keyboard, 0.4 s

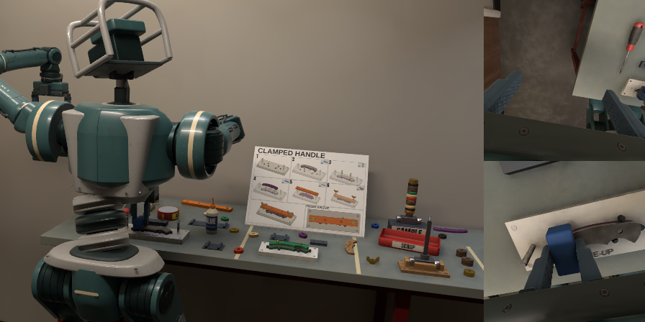R -307 537 1503, 0 100 1, 98 0 -17, 30. L -661 233 1696, 0 100 0, 98 0 -21, 110. Base. Camera 1388, 1 21 98, 100 -5 0

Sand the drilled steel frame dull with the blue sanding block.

R> d88 s19 j1 x9
